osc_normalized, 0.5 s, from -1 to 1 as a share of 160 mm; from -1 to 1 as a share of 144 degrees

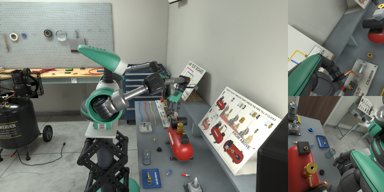R 455 -43 274, -1 0 -100, -72 -69 1, 48, tips 15 15 125, 23 78 125, 6 79 125, -10 40 66, -21 39 60. L 443 351 302, 1 0 -100, -87 50 -1, 8, tips 16 -35 124, 24 -58 126, 7 -58 125, -10 -43 56, -22 -42 51. Base. Camera 184 -1119 818, 6 93 -37, 100 -6 0

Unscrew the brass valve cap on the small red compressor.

[0.161, -0.235, -0.222, -0.001, 0.001, -0.130, 0.00, 0.000, 0.000, 0.000, 0.000, 0.000, 0.000, 0.000, 0.000, 0.000, 0.000, 0.000, 0.000, 0.000, 0.000, 0.000, 0.000, 0.000, 0.000, 0.000, 0.000, 0.000, 1.00, -0.008, 0.000, 0.000, 0.000, 0.000, 0.000, 0.000, 0.000, 0.000, 0.000, 0.000, 0.000, 0.000, 0.000, 0.000, 0.000, 0.000, 0.000]
